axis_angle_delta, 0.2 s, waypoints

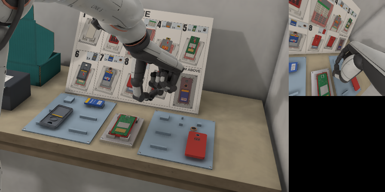R 660 -156 69, 1 -2 -100, 76 -65 2, 0, tips 25 54 154, 27 77 157, 9 64 90, -14 61 80, -31 59 73. Base. Camera -205 -249 486, 90 11 -42, 17 -98 10

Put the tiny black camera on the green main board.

position: -0.8 1.9 -0.2; rotation: 0.05 -0.01 1.00 14.2; gripper: 0.1; thumb: 0.1 0.6 -0.3; index: 0.1 -0.6 -0.3; middle: 0.0 0.0 0.0; ring: 0.0 0.0 0.0; little: 0.1 0.0 0.1
base: 0.0 0.0 0.0
